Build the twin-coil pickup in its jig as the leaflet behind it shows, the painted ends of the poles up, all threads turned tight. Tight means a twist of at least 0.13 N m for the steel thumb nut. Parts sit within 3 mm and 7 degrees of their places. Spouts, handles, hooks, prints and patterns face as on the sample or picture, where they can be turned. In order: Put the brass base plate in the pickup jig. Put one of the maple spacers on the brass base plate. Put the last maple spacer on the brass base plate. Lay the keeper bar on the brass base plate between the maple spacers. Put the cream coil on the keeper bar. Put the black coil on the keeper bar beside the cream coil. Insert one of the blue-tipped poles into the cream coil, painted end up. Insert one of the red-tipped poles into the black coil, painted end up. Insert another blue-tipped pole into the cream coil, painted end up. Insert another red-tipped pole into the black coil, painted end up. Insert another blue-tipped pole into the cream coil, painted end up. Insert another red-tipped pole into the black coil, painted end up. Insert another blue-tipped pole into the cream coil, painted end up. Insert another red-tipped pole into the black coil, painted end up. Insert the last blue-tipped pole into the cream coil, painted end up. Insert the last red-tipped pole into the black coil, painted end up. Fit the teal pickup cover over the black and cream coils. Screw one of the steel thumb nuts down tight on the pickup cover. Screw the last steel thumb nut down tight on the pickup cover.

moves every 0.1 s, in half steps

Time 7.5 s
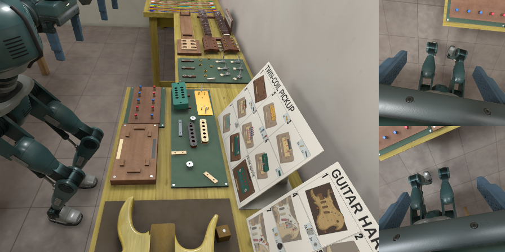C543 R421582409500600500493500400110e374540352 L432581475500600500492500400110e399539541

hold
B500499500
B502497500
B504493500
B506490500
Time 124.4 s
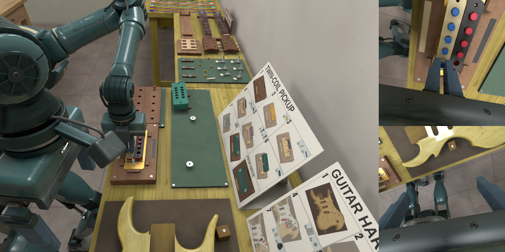C543 R462582293500600500493500400110e413546239 L461642369500600500600500505008e459564440

L500518500
L500530500
L500528500
L500516500
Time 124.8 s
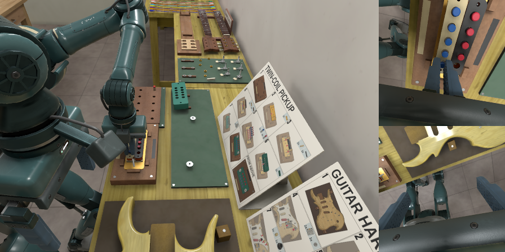C543 R462582293500600500493500400110e413546239 L461645369500600500600500505008e460565440

hold
L500514500
L500508500
L500502500
L498500501
hold
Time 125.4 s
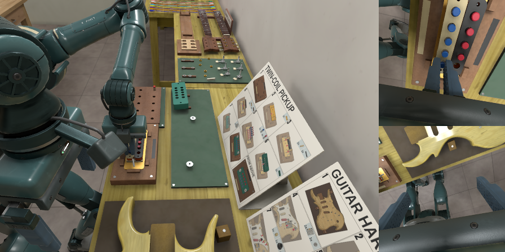C543 R462582293500600501493501400110e413546239 L461645369500600500600500505008e460565440

hold
L500500500
L500500500500498500510
hold
hold
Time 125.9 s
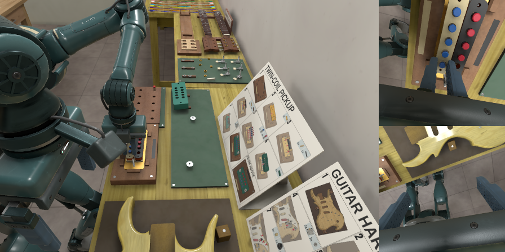C543 R462582293500600500493500400110e413546239 L461645369500600500600500505016e460565440

hold
L500496500
L500478500
L502460508
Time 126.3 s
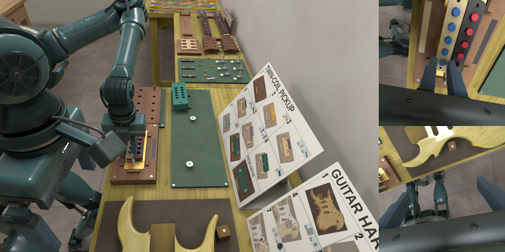C543 R462582293500600500493500400110e413546239 L461641369500600500600500505018e459564441

L504466547
L508482589e449502589
L509496610e435514607
L509500615e425522605
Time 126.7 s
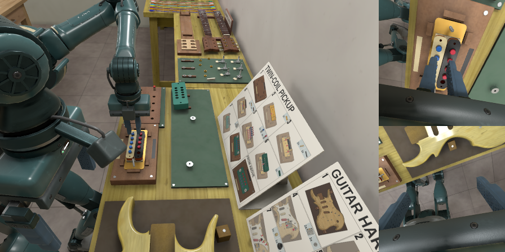C543 R462582294500600500493500400110e413546239 L463638387500600499600500506018e450565456

L508502613
L509500615
L509500615501502502500
L509502615
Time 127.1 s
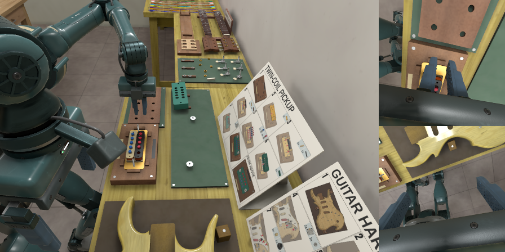C543 R462582293500600501493501400110e413546239 L465638411500600499600500505018e432573475

L511502616
L511500616
L511500616
L509500615
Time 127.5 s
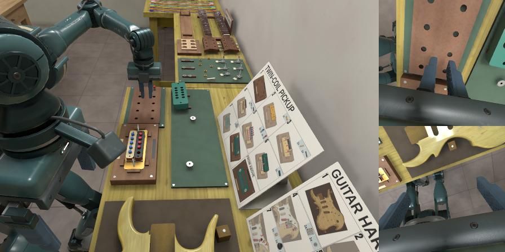C543 R462582293500600501493501400110e413546239 L467638434500600499600500505018e413584485

L510502614
L510502614
L510508614
L510518603500500500500
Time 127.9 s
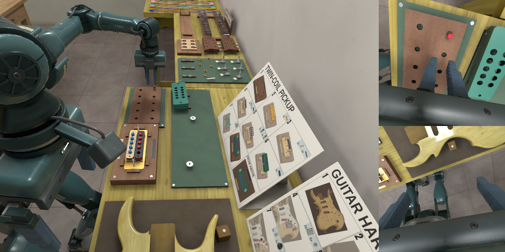C543 R462582293500600501493501400110e413546239 L469639458500600499600500505018e401591487

L507532569
L505538535
L501526513
L501510502
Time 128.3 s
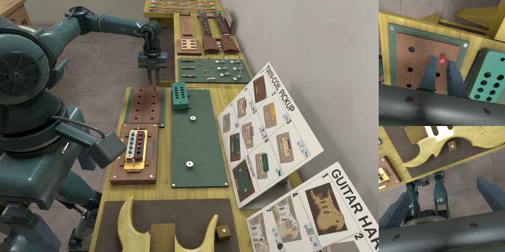C543 R462582293500600501493501400110e413546239 L470645465500600499600500505018e398593488

hold
hold
L500512500
L500522500
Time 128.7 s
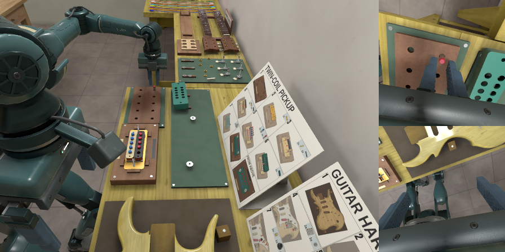C543 R462582293500600500493500400110e413546239 L470647465500600499600500505018e398593488

L500524500
L502516499
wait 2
L500500500
hold
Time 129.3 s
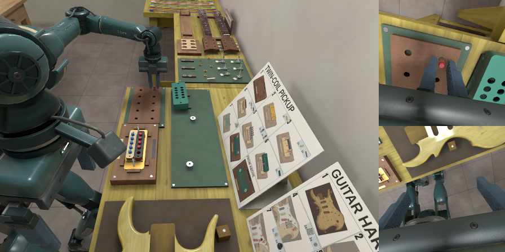C543 R462582293500600500493500400110e413546239 L470649465500600499600500505018e398593488

L500500500502500499483
hold
hold
hold
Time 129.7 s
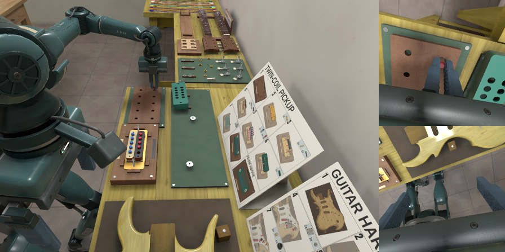C543 R462582293500600500493500400110e413546239 L470649465500600500600500505009e398593488

L500496500
L499478498
L501456493
L500438467
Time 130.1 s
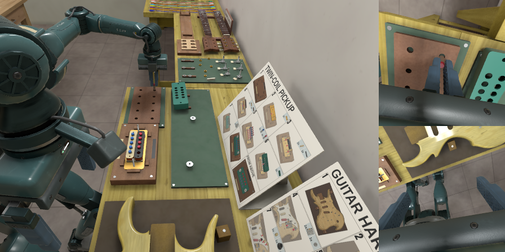C543 R462582293500600500493500400110e413546239 L470645464501600500600499505008e398592488

L500432436
L498450409
L497476393
L498494384
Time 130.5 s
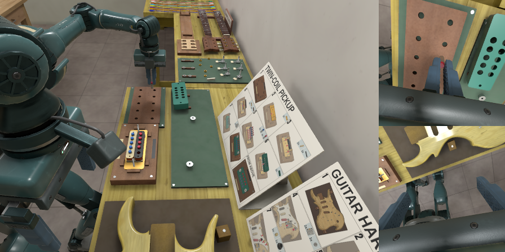C543 R462582293500600500493500400110e413546239 L470635447500600501600499505008e406588487

L500498384e567462483
L498500384e574458475
L498500384e580458468
L498502384e587458456
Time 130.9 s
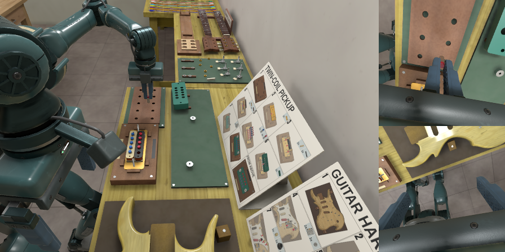C543 R462582293500600500493500400110e413546239 L469635423500600500600500505008e422580482

L500500384
L498500384
L500500384500498500500
L499500382e588464414
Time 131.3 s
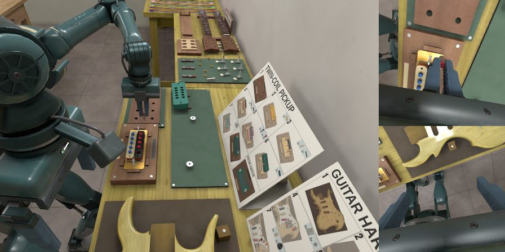C543 R462582293500600500493500400110e413546239 L468635399500600501600500505008e441572468

L499500382e579466409
L500500384e570474404
L498504391e562484404
L499514421
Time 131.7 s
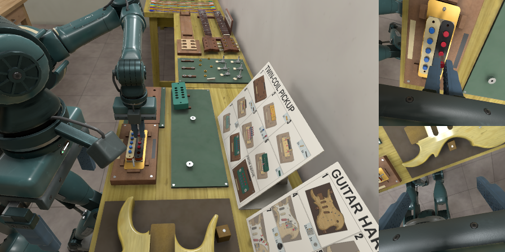C543 R462582293500600500493500400110e413546239 L468635378499600501600501505008e456566448

L500520456
L501516484
hold
hold
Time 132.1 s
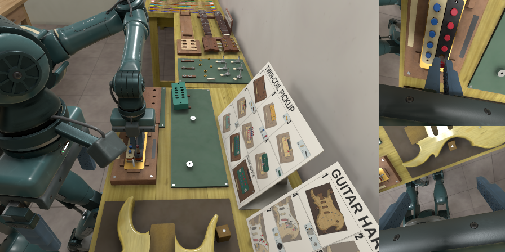C543 R462582293500600500493500400110e413545239 L467638369499600500600501506008e460567442

hold
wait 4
L501502502499500498500
L500504500499498498500
L500508500
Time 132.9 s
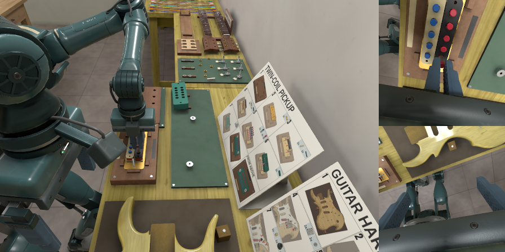C543 R462582293500600500493500400110e413546239 L467639369500600500600500506008e460567443

L500512500
L500518500
L500522500
L500520500
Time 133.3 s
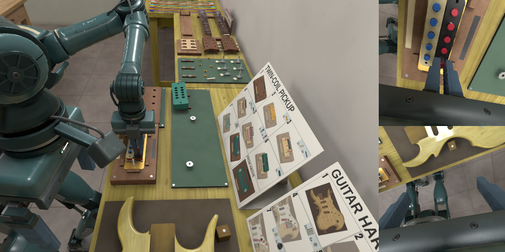C543 R462582293500600500493500400110e413545239 L468641369500600500600500506008e460569442

hold
hold
hold
L501524502
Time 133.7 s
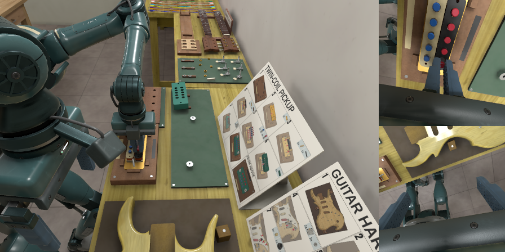C543 R462582293500600500493500400110e413546239 L467642369500600500600500506008e460569442

L501536502
L501534502
L500524500
L501520502
L501518502
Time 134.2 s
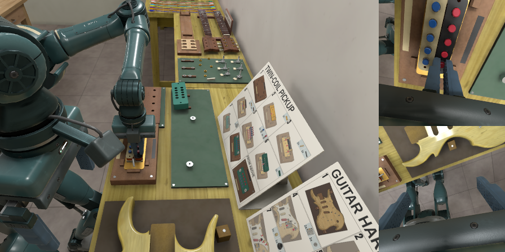C543 R462582293500600500493500400110e413545239 L467644369500600500600500506008e461570442

L501510502
L500502500
hold
hold
hold
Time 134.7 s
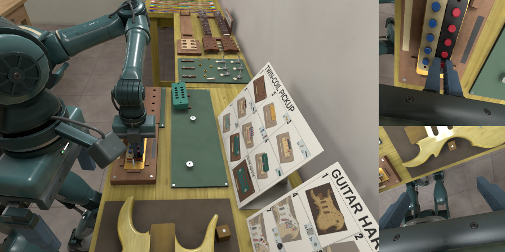C543 R462582293500600501493501400110e413546239 L468644369500600500600500506008e461570442

hold
L500502500500500500510
L500502500500500500509
L500500500
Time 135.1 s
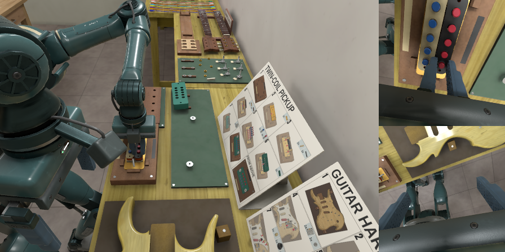C543 R462582293500600500493500400110e413546239 L467645369500600500600500506017e461571442

hold
L500498500
L500490500
L500480500
L500476500
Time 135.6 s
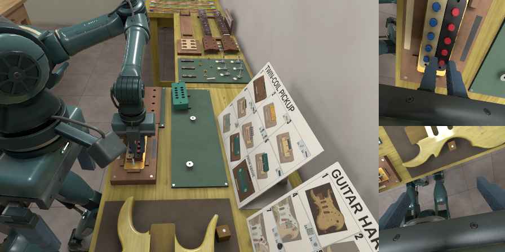C543 R462582293500600500493500400110e413545239 L467642369500600500600500506017e460570442

L501478502
L501486502
hold
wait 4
L499502498
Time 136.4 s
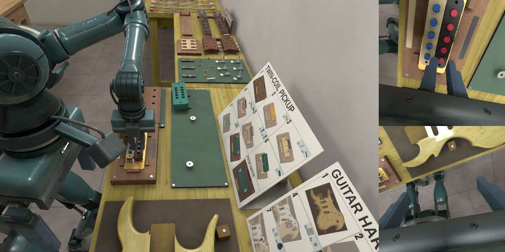C543 R462582293500600500493500400110e413546239 L468640369500600500600500506017e460568443

hold
hold
hold
L506492517500500500540e490492516
L513486538500500500540e479492536
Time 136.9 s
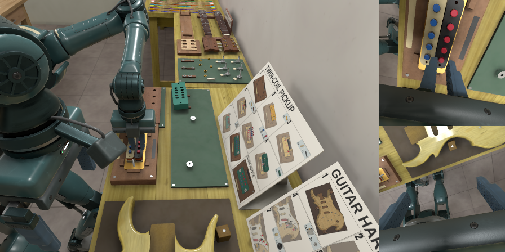C543 R462582293500600501493501400110e413546239 L468639370500600500600500506018e459568444

L522488567497500499540e463502563
L530496594497500499540
L536500609499498498533
L537500610498498496500
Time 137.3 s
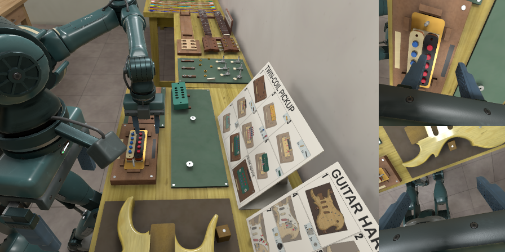C543 R462582294500600501493501400110e413546239 L474638388501600498600499507054e450570459

L535500610
L535500610498500496500
L537500610498498496500e436522553
L536500609498498496500e439518545
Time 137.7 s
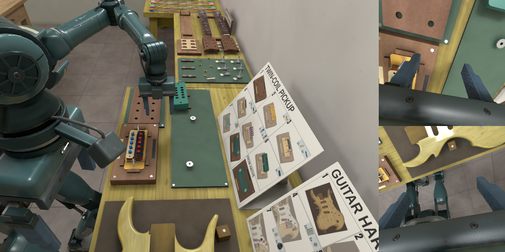C543 R462582293500600501493501400110e413546239 L482638410504600496600496508069e436576473

L536500609498498496500e441520540
L535502610498500496500e447524533
L536502607498500496500e458520524
L536500607498498496500e464516518
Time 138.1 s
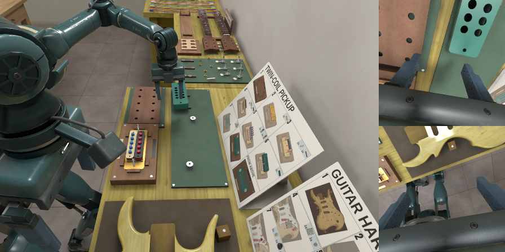C543 R462582293500600501493501400110e413546239 L488638430506600495599494508069e425580480

L535504605e473510512
L532512600501500497500
L523524571501500497500
L512534536
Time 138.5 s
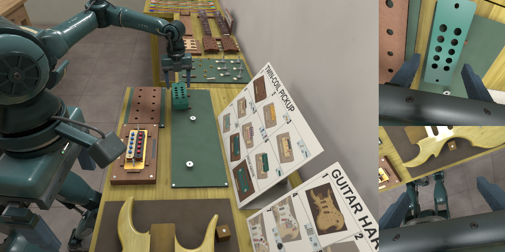C543 R462582293500600501493501400110e413546239 L496639451508599494599492509069e421583482

L504526514
hold
hold
hold
hold
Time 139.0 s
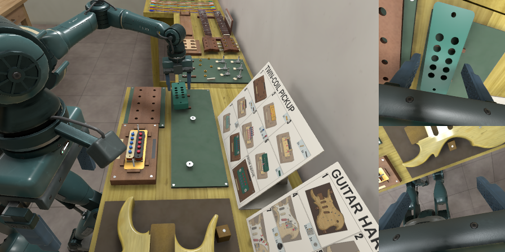C543 R462582293500600500493500400110e413546239 L497643454509599494599492509069e421584482

L501512497499500498500
L503522497501500497500
L503530497
L504530498
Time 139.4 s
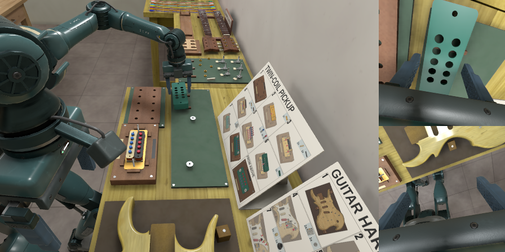C543 R462582293500600500493500400110e413546239 L497647454510599494599491509069e421584482

L502526499
L502516499
L502508499
hold
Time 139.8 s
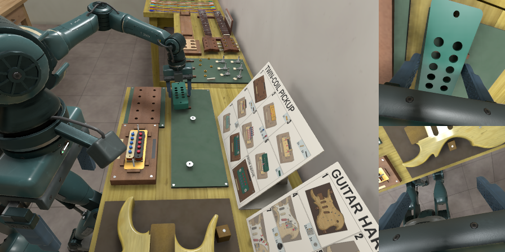C543 R462582293500600500493500400110e413546239 L497651454510599494599491509069e422585482

hold
hold
L500500500500500500486
hold
hold
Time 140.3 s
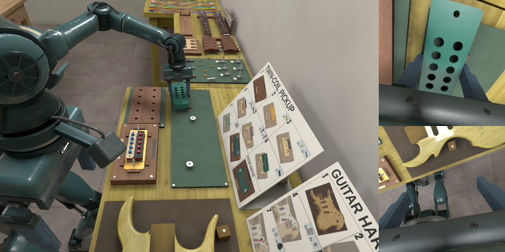C543 R462582293500600500493500400110e413546239 L497651454510599494599491509058e422585482

hold
L500488500
L499468498500500500497
L493446484
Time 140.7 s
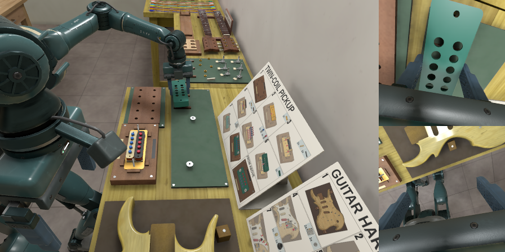C543 R462582293500600500493500400110e413546239 L497647453510599494599491510058e422585482

L483432457501500502500
L471438432502502504500
L464460411502502504500
L456482399502502504500e521478488
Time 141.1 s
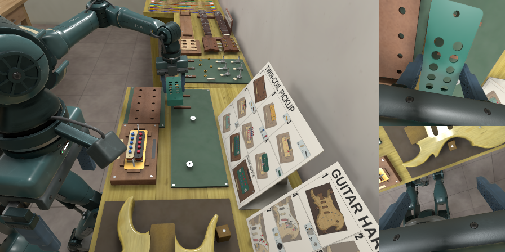C543 R462582293500600500493500400110e413546239 L491636438508600495599492509058e422582482

L454494395502502505500
L455500397
L456502395502502504500
L456500395502502504500
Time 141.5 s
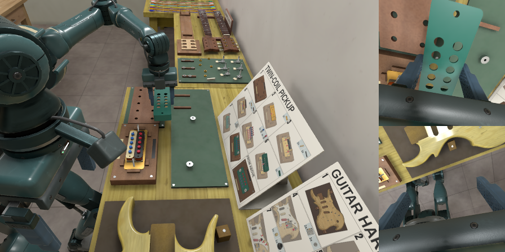C543 R462582293500600500493500400110e413546239 L482636420506600497600495507058e429578478

L456498395501502506500e558472458
L455500397501502506500e559468451
L455500397502502504500
L455500397502502504500
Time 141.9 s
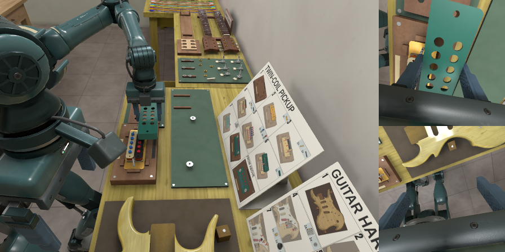C543 R462582293500600500493500400110e413546239 L471636395502600499600498506058e442572467

L457500396
L464504411
L474510437499500503500e537486446
L484510465
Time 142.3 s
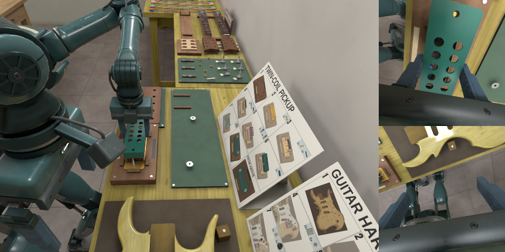C543 R462582293500600500493500400110e413546239 L464638379500600500600500505058e453568454

L496506486
hold
hold
hold
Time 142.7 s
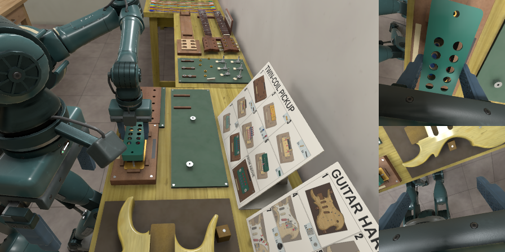C543 R462582293500600500493500400110e413546239 L464638378500600499600500505058e454567452

L500504500500502500500
L500508500
L498510501
L500512500
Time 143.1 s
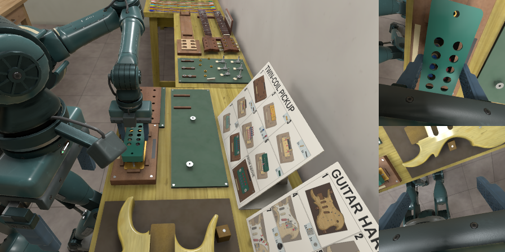C543 R462582293500600500493500400110e413546239 L464640378500600499600500504058e455568452

L500526500
L500538500
L500540500
L500532500
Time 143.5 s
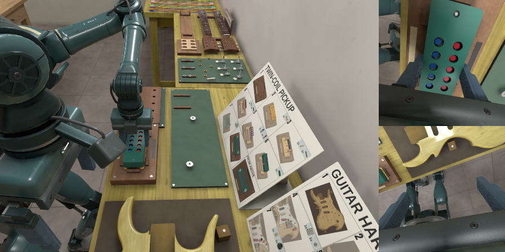C543 R462582293500600500493500400110e413546239 L464646378499600499600501504058e456571451

L500518500
hold
L500504500500502500500
hold
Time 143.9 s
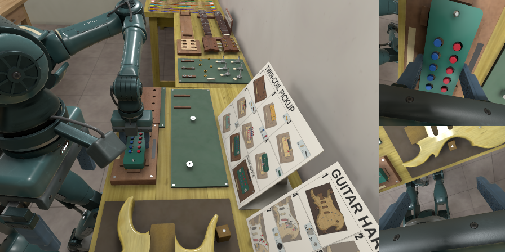C543 R462582293500600500493500400110e413546239 L464648378500600499600500504058e457572451

hold
L500504500500500500507
hold
hold
